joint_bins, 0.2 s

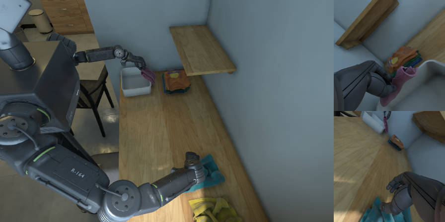R joints 66 37 -95 61 120 -44 -70, 569 -180 72, 0 0 -100, 28 96 0, 34, tips 13 16 104, 18 63 105, 3 63 105, -10 63 102, -23 64 92. L joints -36 43 34 105 61 -38 -13, 383 516 132, 25 2 -97, -97 -8 -25, 2, tips 14 -30 105, 19 -46 107, 5 -44 106, -11 -38 102, -23 -40 92. Torso joints 812. Base. Camera 417 -461 864, 9 62 -78, 99 -13 2

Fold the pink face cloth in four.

128 128 128 128 128 128 128 106 128 128 128 128 128 128 128 128 128 128 128 128 128 128 128 128 128 128 128 128 128 128 0 128 128 128 128 128 128 128 128 128 128 128 128 128 128 128 128 128 128 128
